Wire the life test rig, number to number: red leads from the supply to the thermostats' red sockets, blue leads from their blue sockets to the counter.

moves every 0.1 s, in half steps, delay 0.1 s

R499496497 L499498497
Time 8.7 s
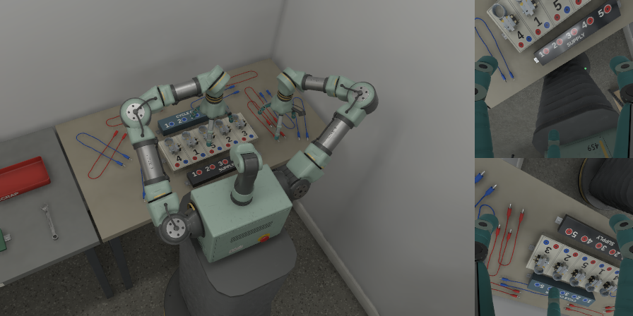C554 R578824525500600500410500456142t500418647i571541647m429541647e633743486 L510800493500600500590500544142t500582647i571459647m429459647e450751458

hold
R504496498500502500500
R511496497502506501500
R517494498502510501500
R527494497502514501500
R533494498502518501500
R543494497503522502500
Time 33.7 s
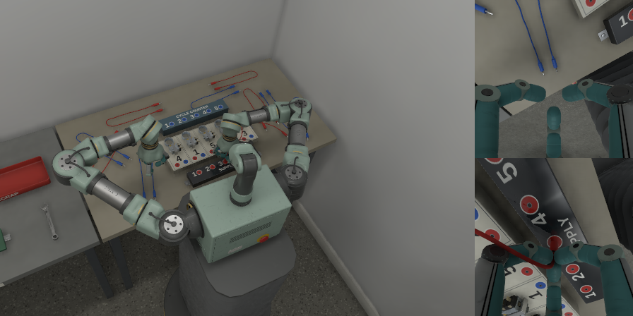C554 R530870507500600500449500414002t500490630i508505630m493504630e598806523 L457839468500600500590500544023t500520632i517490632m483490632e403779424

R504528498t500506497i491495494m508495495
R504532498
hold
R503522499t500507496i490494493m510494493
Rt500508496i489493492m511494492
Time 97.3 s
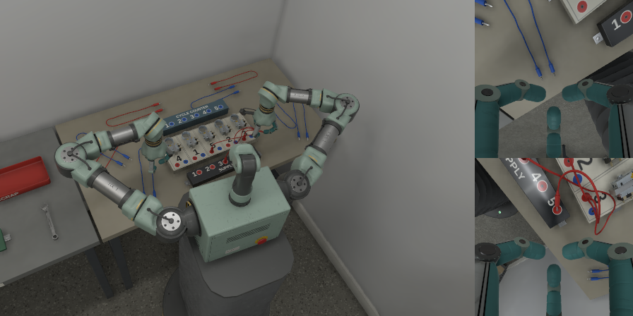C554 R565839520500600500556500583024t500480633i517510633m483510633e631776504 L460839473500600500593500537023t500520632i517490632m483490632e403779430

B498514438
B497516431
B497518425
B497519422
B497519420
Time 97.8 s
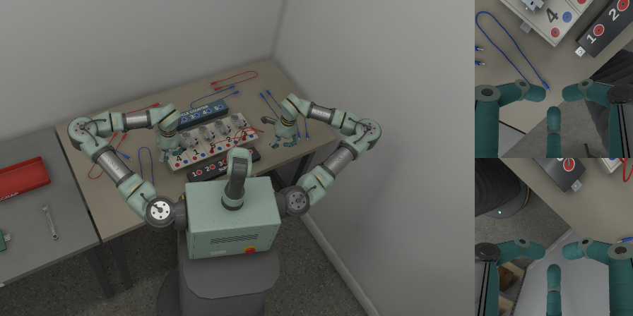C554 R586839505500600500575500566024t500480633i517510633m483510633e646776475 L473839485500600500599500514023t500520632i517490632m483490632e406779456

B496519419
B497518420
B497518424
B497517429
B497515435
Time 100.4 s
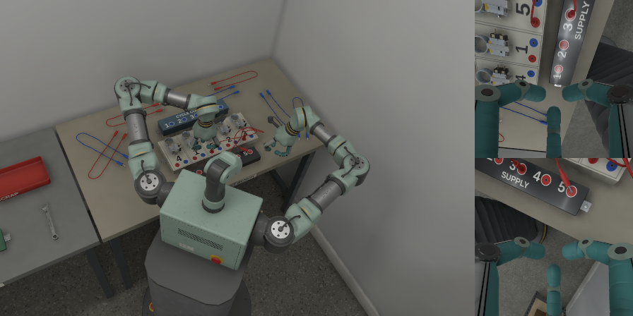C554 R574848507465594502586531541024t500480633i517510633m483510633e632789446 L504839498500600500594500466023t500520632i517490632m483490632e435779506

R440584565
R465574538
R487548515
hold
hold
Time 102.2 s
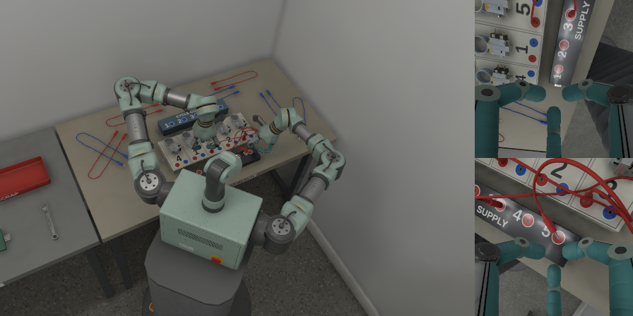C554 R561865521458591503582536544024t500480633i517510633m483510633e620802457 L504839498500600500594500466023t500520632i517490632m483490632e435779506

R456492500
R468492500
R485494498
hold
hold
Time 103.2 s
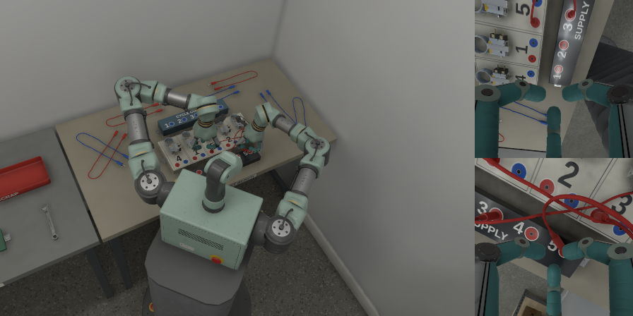C554 R552868522486599501588512545024t500480633i517510633m483510633e606795466 L504839498500600500594500466023t500520632i517490632m483490632e435779506

R485554498
R495542497
R502528497501500498500t500505500i497498500m504498500
R502514497t500506500i496497500m504497500
Rm504497500
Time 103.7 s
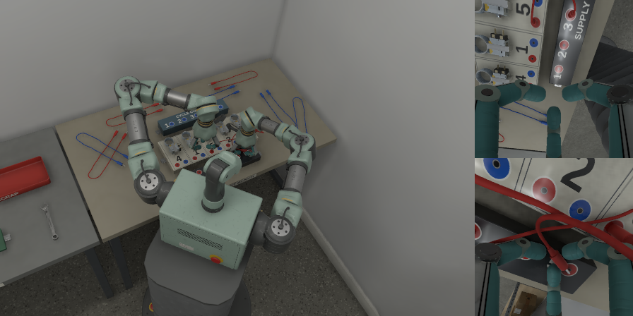C554 R550878522500600500589500546020t500482633i516509633m484509632e594797471 L504839498500600500594500466023t500520632i517490632m483490632e435779506

Rt500504500i496497500m504498500
Rt500499500i498499499m501499500
Rt500502498i494497496m504498497
Rt500505497i491495494m507496495
Rt500506497i490495494m508496495
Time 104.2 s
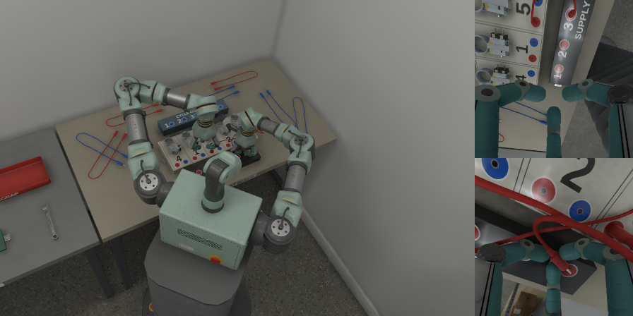C554 R550878522500600500589500546013t500486632i514508633m487507631e594798471 L504839498500600500594500466023t500520632i517490632m483490632e435779506

hold
hold
hold
hold
hold
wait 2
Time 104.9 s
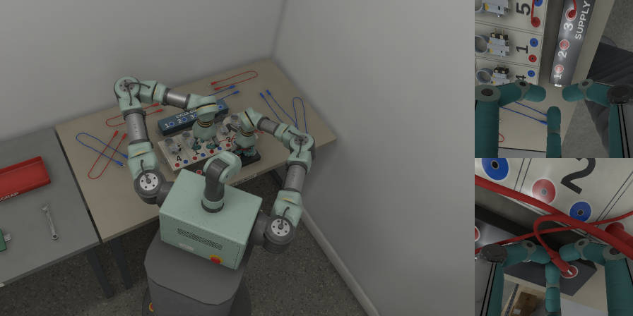C554 R549878522500600500589500546010t500488631i514508633m490504630e594798471 L504839498500600500594500466023t500520632i517490632m483490632e435779506

R500490496
R500476496
R502454497
R502438497
R502448497
R500468496
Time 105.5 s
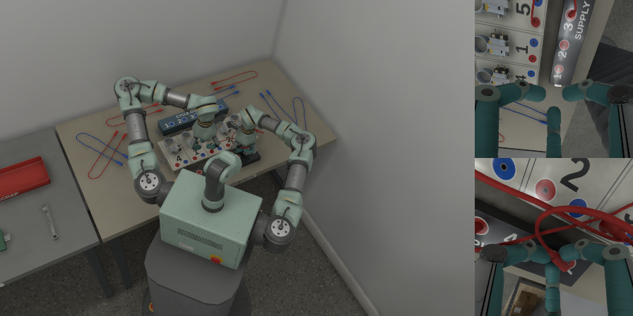C554 R550873522500600500589500546009t500488631i513508633m490504630e595794471 L504839498500600500594500466023t500520632i517490632m483490632e435779506

hold
hold
hold
hold
R503466499504506509500
R504436500510514522500
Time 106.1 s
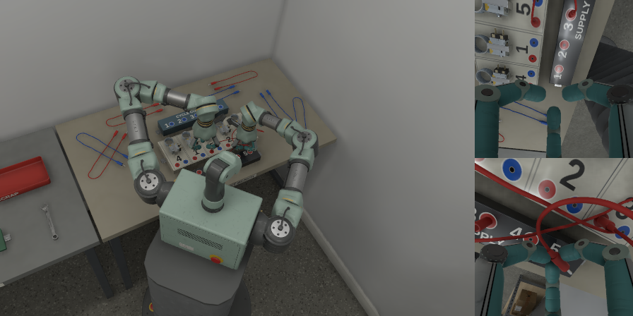C554 R549869522500600500589500546009t500488631i513508633m490504630e595791470 L504839498500600500594500466023t500520632i517490632m483490632e435779506

R510428503520528546500
R511442504528542569500
R513470505527548587500
R515488506524550594500
R514514508520546599500
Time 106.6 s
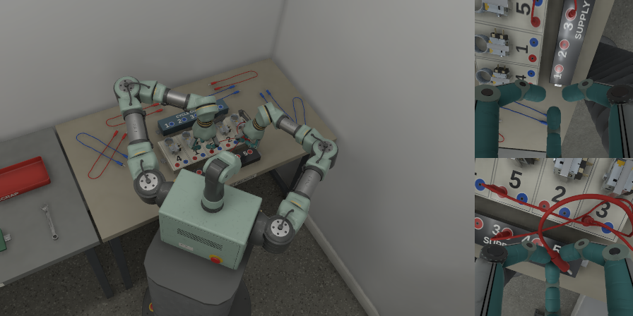C554 R549859524468593516592526529009t500488631i513508633m490504630e615796461 L504839498500600500594500466023t500520632i517490632m483490632e435779506

R513536510515542596500
R511556509510530572500
R508562507506518542500
R503544502504508518500
R500524500
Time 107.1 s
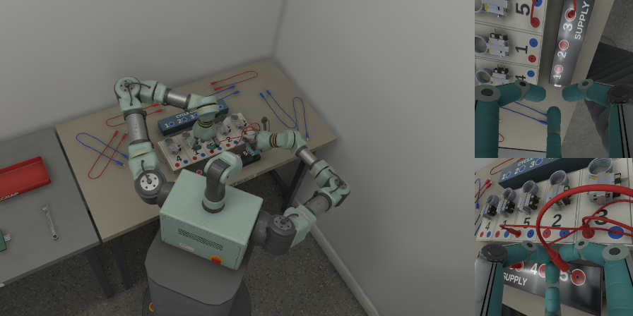C554 R551865526429560538568573511009t500488631i513508633m490504630e628827443 L504839498500600500594500466023t500520632i517490632m483490632e435779506

hold
hold
hold
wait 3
R497496498
hold
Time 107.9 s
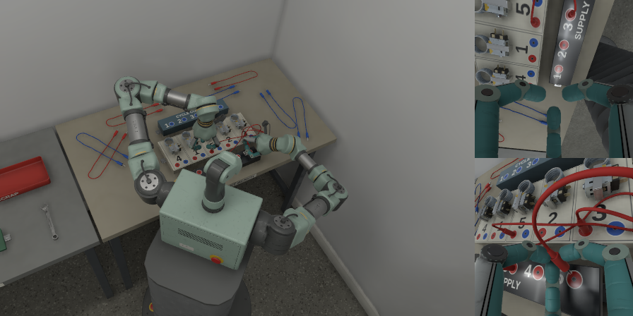C554 R551868527428558539566574511009t500488631i513508633m490504630e628830442 L504839498500600500594500466023t500520632i517490632m483490632e435779506

hold
R499498497
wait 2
R502508492
R507518488500498500500
R508522486
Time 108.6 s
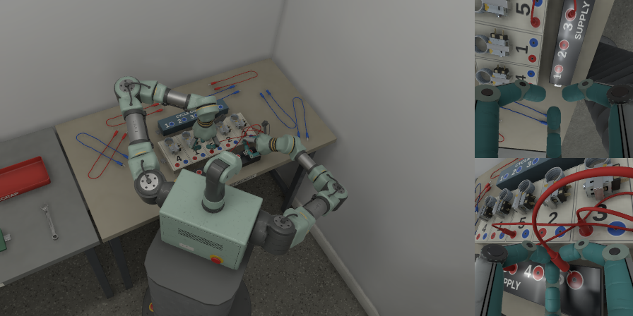C554 R551869526428558539566574511009t500488631i513508633m490504630e628830442 L504839498500600500594500466023t500520632i517490632m483490632e435779506

R509516489
R510506490
R513500489504498498500
R514496487504496493500
R518496485503496486500
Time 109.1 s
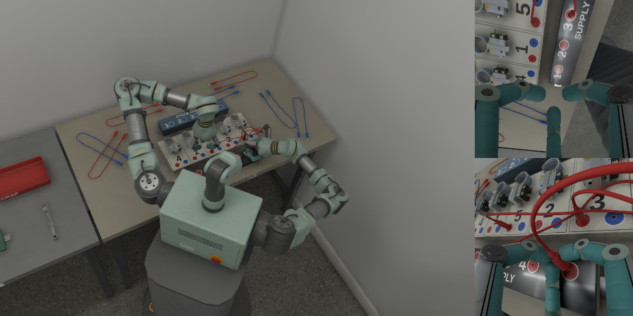C554 R553872524428558538566574513009t500488631i513508633m490504630e629832440 L504839498500600500594500466023t500520632i517490632m483490632e435779506

R521498484498496476500
R523502483494498469500
R518504489492498470500
R510504494490500473500m506501498
R503502499484500472500m507502498
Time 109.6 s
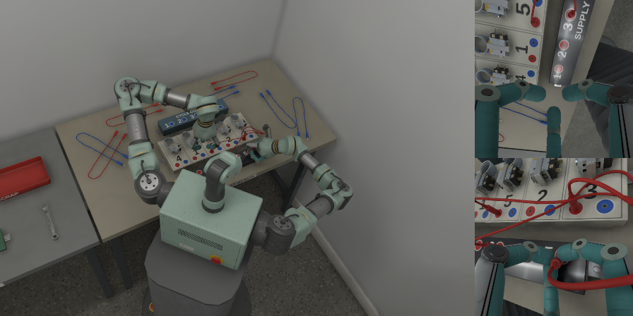C554 R557873522438570536577562513006t500490630i512506632m490501629e631825441 L504839498500600500594500466023t500520632i517490632m483490632e435779506

R498500499479500468500t500501500
R496500500478500462500i491499496m507503498
R496500500477500459500t500502499i491497495m507501498
R495500497475500458500t500502499i490497495
R496498495475500458500
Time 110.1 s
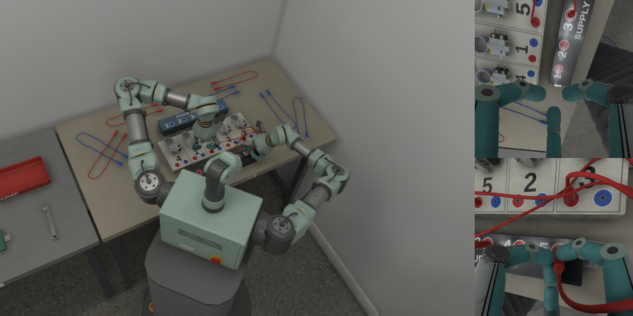C554 R557874522458587524590542505005t500491629i513504632m490501629e626814451 L504839498500600500594500466023t500520632i517490632m483490632e435779506

R497498494479500465500
R499496495486500476500t500497503i498502501m499504503
Ri501504503m499504503
hold
hold
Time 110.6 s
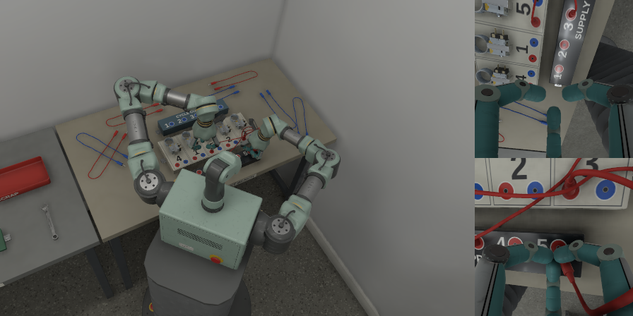C554 R557874521476596514597524501005t500490632i509504632m491505632e616804460 L504839498500600500594500466023t500520632i517490632m483490632e435779506

Ri501502501
hold
hold
hold
R502498497497512505500
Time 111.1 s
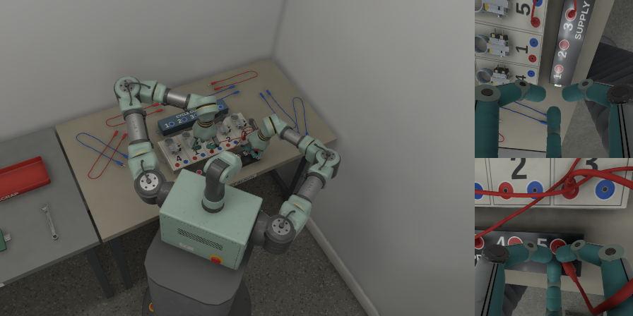C554 R557874521476596514597524501007t500489632i510506633m490506633e616804460 L504839498500600500594500466023t500520632i517490632m483490632e435779506

R504498498492524509500t500495500i504504500m496502500
R505496499489534512500t500493500i507506500m494503500
R507496499488536514500i508506500
R509496500488538514500
R509496500488538514500i502501500
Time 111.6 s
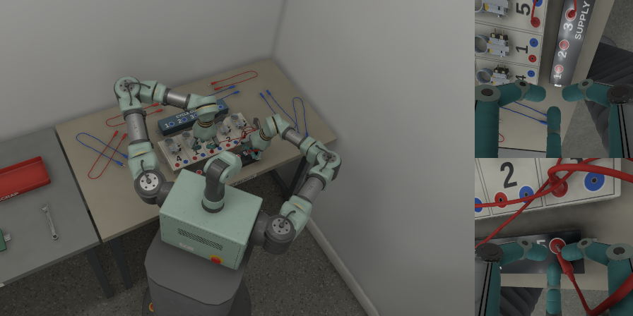C554 R558874521472595513594530482020t500482632i517511633m485508633e617805459 L504839498500600500594500466023t500520632i517490632m483490632e435779506

R509494500488538514500i499499500
R507494499489534512500i498498500
R504496500492524509500i498498500
hold
R501498498
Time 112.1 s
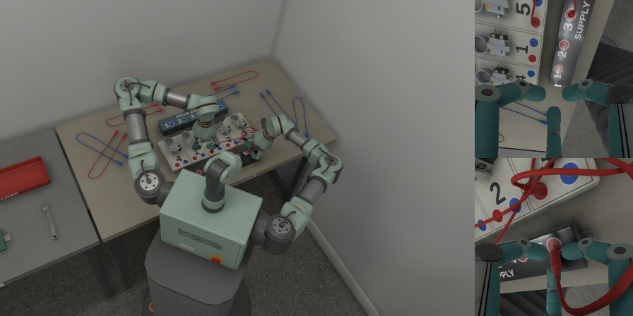C554 R559873522466593512584536458021t500482632i516510633m484509633e619808457 L504839498500600500594500466023t500520632i517490632m483490632e435779506

hold
Rt500504500i497498500m504498500
Ri496497500
Rt500504500i496497500m504497500
Rt500504500i496497500m504498500
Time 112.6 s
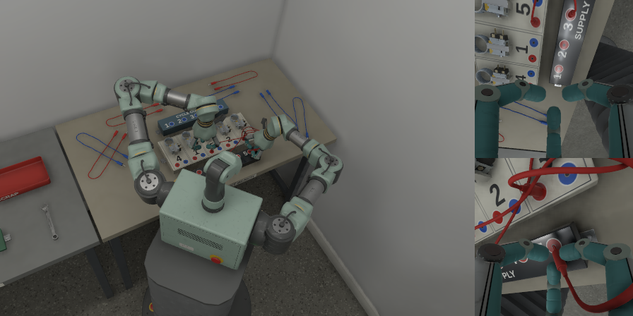C554 R559873522466593512583536457014t500485632i514508633m487507633e619808457 L504839498500600500594500466023t500520632i517490632m483490632e435779506

Rt500501500i498499499m503499499
Rt500503498i495498496m506497496
Rt500505497i491496494m509495494
Rt500505497i490496494m510495494
hold
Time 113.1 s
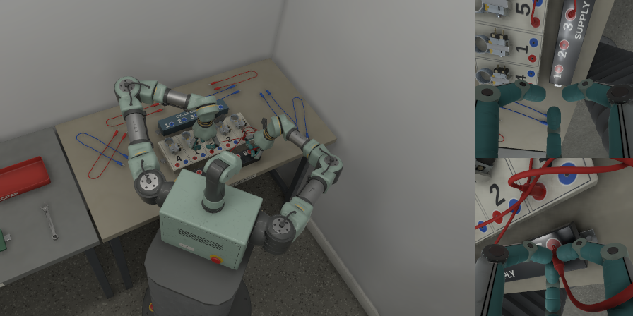C554 R560873522466593512583536457008t500490630i512505632m488504632e619808457 L504839498500600500594500466023t500520632i517490632m483490632e435779506

hold
hold
hold
hold
hold
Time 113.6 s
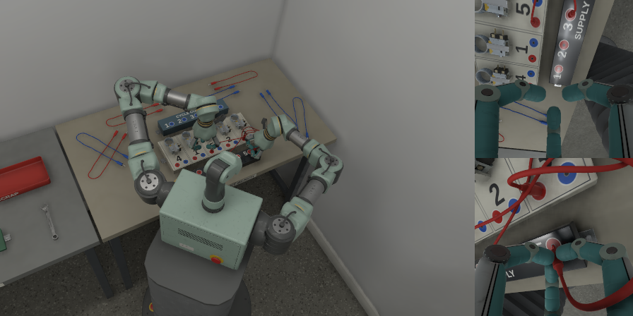C554 R560873522466593512583536457007t500492630i512505632m488504633e619808457 L504839498500600500594500466023t500520632i517490632m483490632e435779506

hold
hold
Rm510497494
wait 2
R497496498498500492500
R493496501491500479500
R490496501487500467500
R487496502484500459500
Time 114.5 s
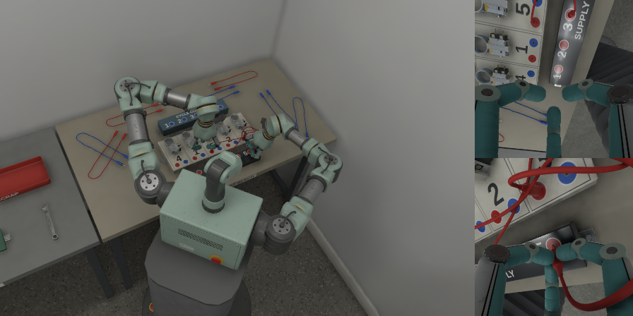C554 R560873522470595511584532457007t500492630i512505632m488504633e618807458 L504839498500600500594500466023t500520632i517490632m483490632e435779506

R486496504484500456500
R486496504482500455500t500502499i490497494
R487498502482500455500
R487498502482500455500m511497494
R490500501487502463500
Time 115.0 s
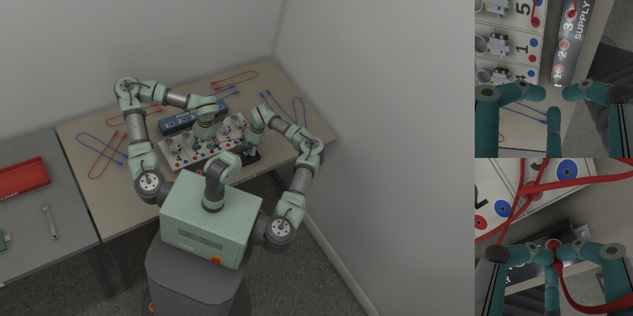C554 R558873523499600499589500455006t500492630i512505632m488504633e600797469 L504839498500600500594500466023t500520632i517490632m483490632e435779506

hold
R498500499497500489500i490496494
R503502499
hold
R501504498
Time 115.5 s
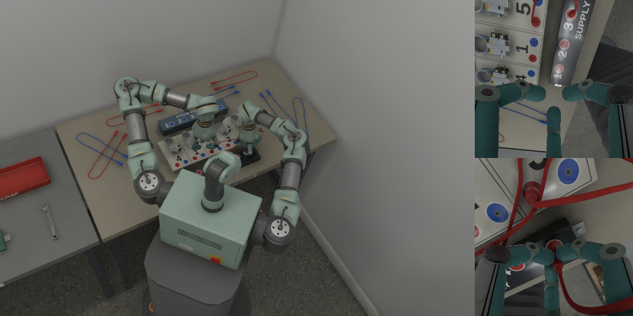C554 R557873523516598493588482455006t500492630i512505632m488504633e588795473 L504839498500600500594500466023t500520632i517490632m483490632e435779506

R500504496
R500504496
R500506496
Ri490497495
R502506497
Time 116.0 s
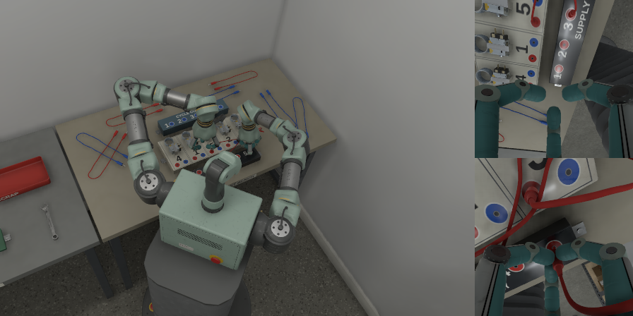C554 R557873523516598493588482455006t500492630i512504632m488504633e587795473 L504839498500600500594500466023t500520632i517490632m483490632e435779506

R502506497
R502506497
hold
Rm510497494
Rt500501500
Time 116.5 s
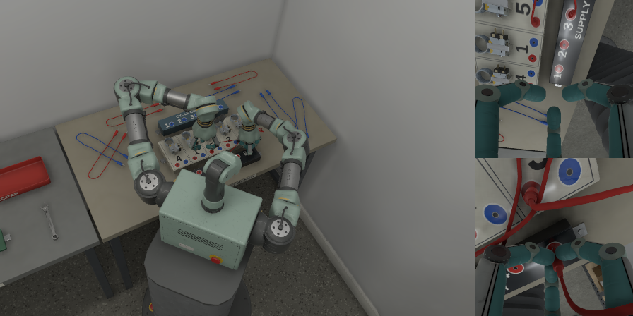C554 R557874523516598493588482455006t500492630i512504633m488504633e587795473 L504839498500600500594500466023t500520632i517490632m483490632e435779506

Ri491497495
Ri491498495m510498495
Rm509498495
R499500497t500501500i492498495
R499502497i492498496
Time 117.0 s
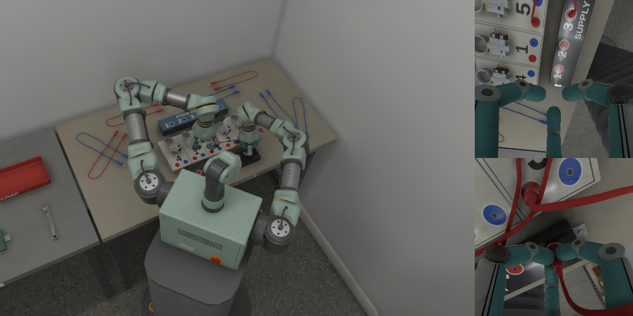C554 R557875523516598493588482456006t500492630i512504633m488504633e588796473 L504839498500600500594500466023t500520632i517490632m483490632e435779506

R502502497504500509500t500498501i495500497m506500497
R505500496509502517500t500495502i499502499m501502499
R508500493511502525500t500492502i502504499m498504499
R508496493513502526500i502504500m498505500
R508476493510500519500t500496501m498504500
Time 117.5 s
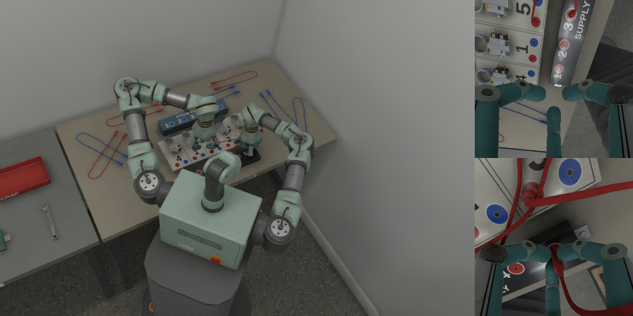C554 R557875523507600497589492454012t500486632i513506632m487506632e593797471 L504839498500600500594500466023t500520632i517490632m483490632e435779506

R505458496
R500458496m499500500
R499474497
hold
Rt500505500i497498500m504498500
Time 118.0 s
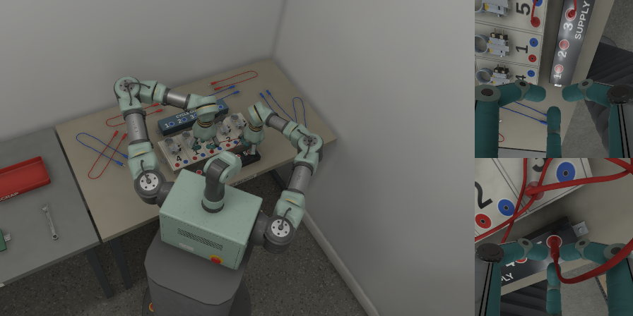C554 R558870523501600500589499454017t500483633i514508632m485508633e600794469 L504839498500600500594500466023t500520632i517490632m483490632e435779506

Ri496497500
Rm504498500
Rt500505497i493496496m507496496
R500498496t500501500i499499500m502499500
R500502496t500505497i494497496m507496495
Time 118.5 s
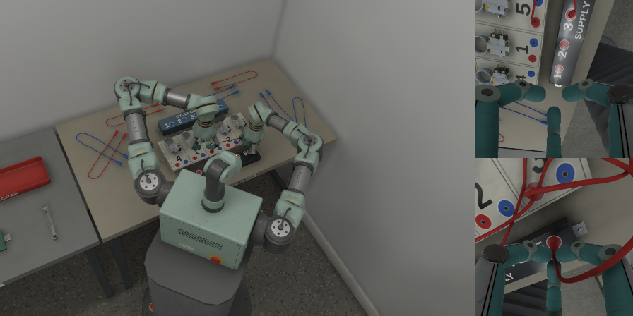C554 R558870523501600500589499454005t500490631i509505631m491505632e600794469 L504839498500600500594500466023t500520632i517490632m483490632e435779506

R502508497t500499501i501501501m499501501
R502514497i501501501
R502520497t500497502i501502502
R502524497m499501502
R502528497t500497503i501502503m498502503
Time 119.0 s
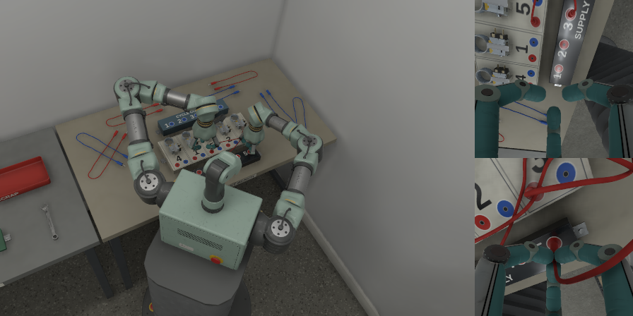C554 R558871523501600501589500454004t500491631i509505631m491505631e600795469 L504839498500600500594500466023t500520632i517490632m483490632e435779506

R502528497
Rt500496504i502503504
Rt500499501m498502504
Rt500501499i503503505m498502505
hold
Rm498503506
R500512496t500491500i512509506m489508506 L492500514502490501500
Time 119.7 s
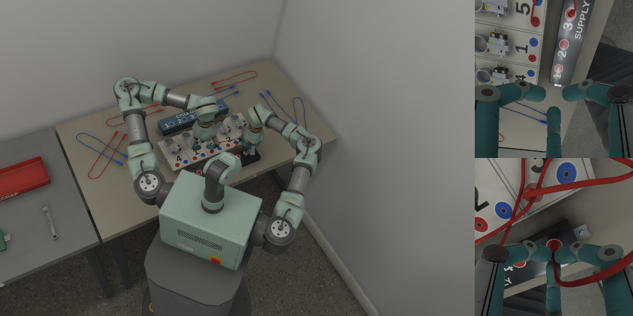C554 R558872523501600501589500454005t500489633i509505631m490505630e599796469 L504839497500600500594500466023t500520632i517490632m483490632e435779506

R499502497500500500500t500483500i523515505m479514505 L478502538502470501500
R501496498t500482501i528517504m474516504 L461506568503444502500
R501488498i516508500m482511501 L450508589506420501500
R500474496i502500497m497501498 L442508598509404500500
R499466495i495496498m504497498 L438510601511398501500
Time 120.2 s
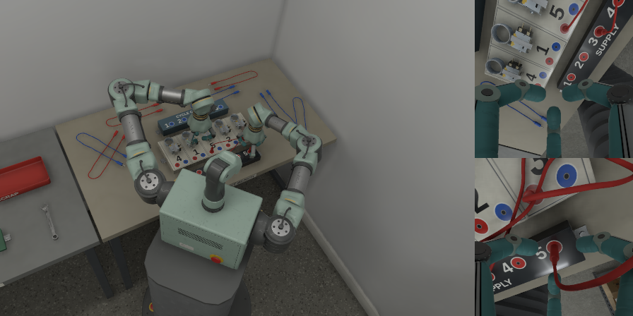C554 R557872524501600500589500454054t500470634i532519635m468519635e599796469 L498840510499600502600501498023t500520632i517490632m483490632e429780504

R502450492t500500499 L437512602512396500500
R505428487m503498499 L438516605512396500500
R518404464t500506499i493496500m507496500 L440518606511394497500
R531388433t500509500i491494500m510494500 L440518606511396497500
R549388397t500508500i495497500m506496500 L440520606514396496500
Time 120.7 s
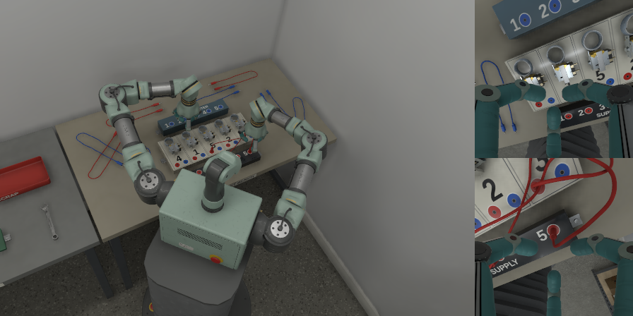C554 R559859520501600501589500454040t500472633i525514633m475515633e602788467 L484844532497600507574498568023t500520632i517490632m483490632e422785502

R562402367t500506499i495497499m505497499 L437522607515396495500
R570422349t500502499i496498498m503498498e615454407 L436528609516396493500
R574442337t500507495i488493492m511493492 L433532614516396493500
R573460339t500500499i497498498m503498498 L433540618517398491500
R572472345497500501500t500507496i489494494m511494494 L430550623515400490500
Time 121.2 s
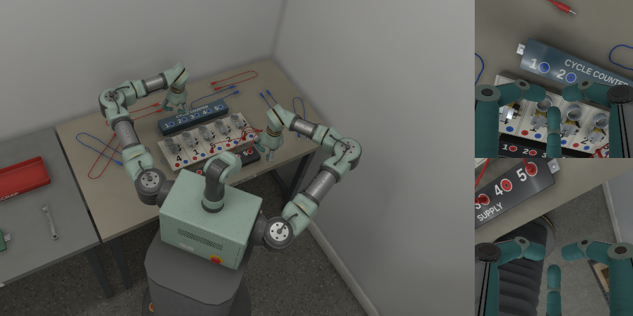C554 R572841493501600502589500454017t500482630i514508629m486508629e624775451 L471850556494599512507488599023t500520632i517490632m483490632e420791502

R564484364t500497503i505503504m496503504 L432564620515412490500
R551490391 L436576609511432493500
R533496427t500496503 L450580584509458496500
R517498459i503502502 L467576555505480499500
L483558530
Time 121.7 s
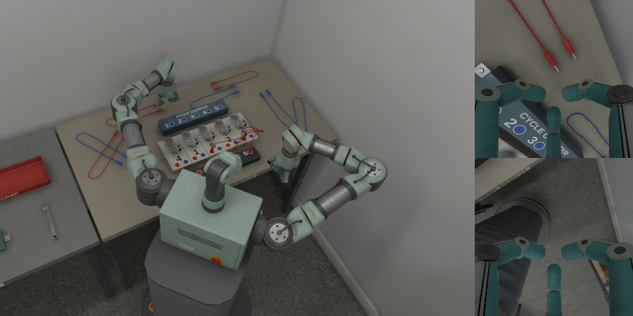C554 R583838469500600501589500454023t500480632i517510632m484510632e641773430 L457864578491598516455482588023t500520632i517490632m483490632e429801506

R501498494 L496532511
hold
L502500497
hold
hold
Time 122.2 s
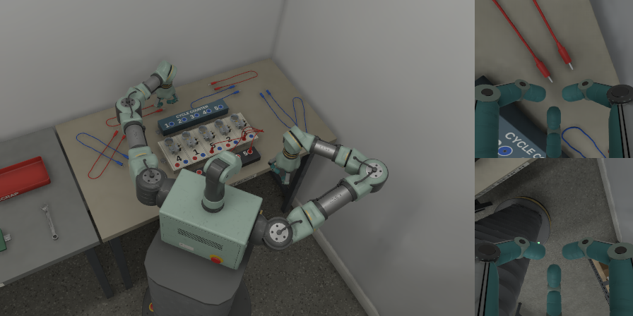C554 R583838468500600500589500454023t500480632i517510632m483510632e642773429 L456870581491598516454481587023t500520632i517490632m483490632e432805507

hold
hold
L502496497
R501500498 L505494496
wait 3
L491512488500498500500
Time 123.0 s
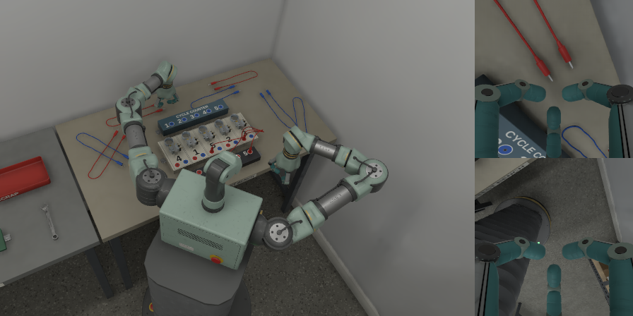C554 R584839469500600500589500454023t500480632i517510632m483510632e642774429 L456870581491598517454481587023t500520632i517490632m483490632e432805507

L479530481500496500500
L467550477500494500500
L464560477
L470560483
L481550489
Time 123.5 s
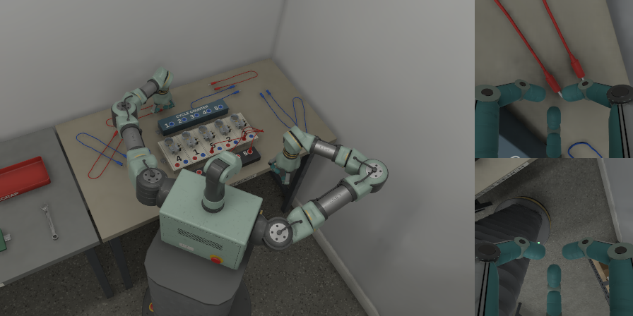C554 R583839469500600500589500454023t500480632i517510632m483510632e642774429 L451879578491598516452481586023t500520632i517490632m483490632e428809505

L491534495
L497522498t500496500i497502500m503502500
R502498497 Lt500495500i496502500m504502500
L499504497t500495500i496502500m504502500
Lt500498500i496502500m504502500
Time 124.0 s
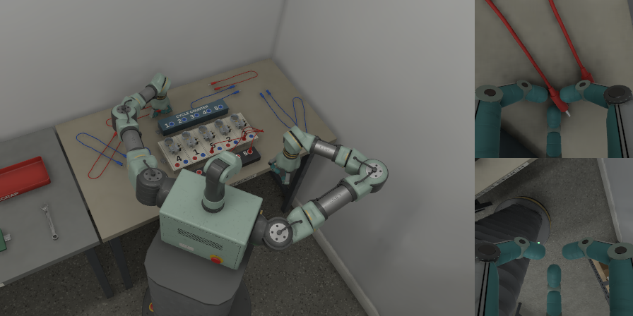C554 R584839469500600500589500454023t500480632i517510632m483510632e642774429 L449885578491598516452481586017t500516633i514492632m485492632e428813504

Lt500502500i496502501m499500501
Lt500499499i499501499m502501499
Lt500496497i497502497m504503497
Lt500493496i496503496m507504495
hold
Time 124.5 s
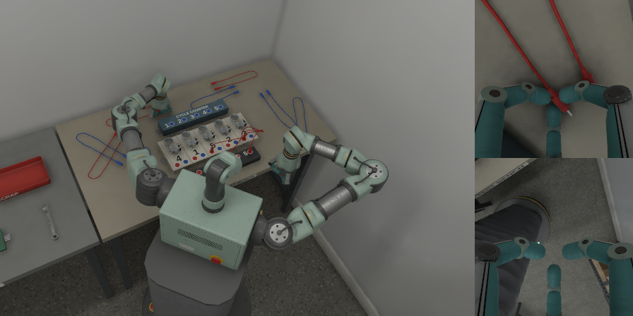C554 R584839468500600500589500454023t500480632i517510632m483510632e642774429 L449885578491598516452481586012t500515632i511494631m488493631e428813504

Lt500494497m505504497
Li497504498m503505498
Lm501506499
Lm501506498
hold
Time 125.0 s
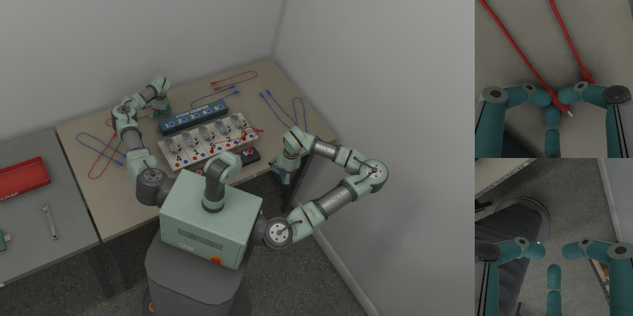C554 R584839468500600500589500454023t500480632i517510632m483510632e642774429 L449886577491598516452481586009t500515631i510494631m491492631e428813504

L501496498
L501488498
L501476498
L502452497
L500438496
L500446496i498505497m501507497
